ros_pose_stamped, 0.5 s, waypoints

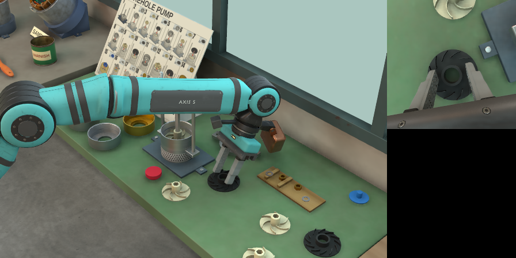R 856 -337 825, -44 4 -90, 9 100 0, 44. Camera 85 -1229 1779, 50 66 -57, 80 -60 0
pose: {position: {x: 0.8564, y: -0.3366, z: 0.8255}, orientation: {x: -0.046, y: -0.973, z: -0.011, w: 0.225}}
gripper: {position: 0.0443}

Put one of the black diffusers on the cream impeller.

pose: {position: {x: 0.8561, y: -0.3363, z: 0.8251}, orientation: {x: -0.046, y: -0.973, z: -0.011, w: 0.226}}
gripper: {position: 0.0253}
